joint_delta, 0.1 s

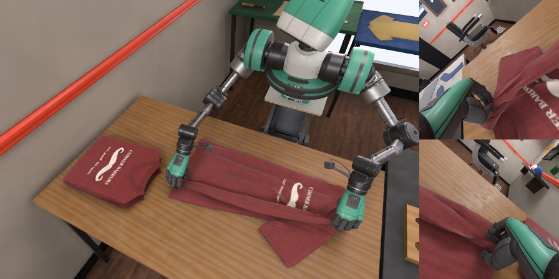R joints 42 27 -14 83 26 -73 10, 644 -294 815, 1 1 -100, 100 0 1, 28, tips 15 28 123, 21 70 125, 4 72 124, -12 70 122, -28 72 109. L joints 44 51 -28 103 43 -76 30, 578 291 870, -2 0 -100, -100 -1 2, 0, tips 17 -45 121, 20 -62 125, 5 -60 125, -13 -55 122, -28 -57 109. Torso joints 212. Base. Camera 1127 102 1746, -59 -32 -74, -45 89 -3

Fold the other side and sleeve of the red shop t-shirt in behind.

R497500500499499505499490t501506499i500496499m500497500r500497500l500497500 L501500500500500499500499t502476487i499520492m500508497r500500500l500500500 B500500500
